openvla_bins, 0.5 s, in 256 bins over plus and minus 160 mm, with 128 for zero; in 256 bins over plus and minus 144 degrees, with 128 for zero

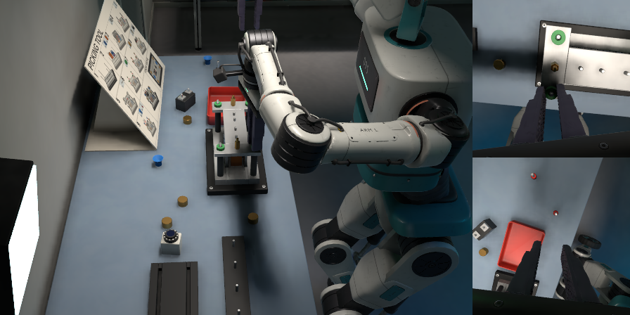R 37 -375 1587, -2 76 65, 98 -12 16, 32. L 44 -37 1331, -2 76 65, -31 -62 72, 18. Base. Camera 981, 2 -76 -65

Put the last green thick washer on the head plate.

128 128 128 128 128 128 63 128 129 129 128 128 128 63 128 128 128
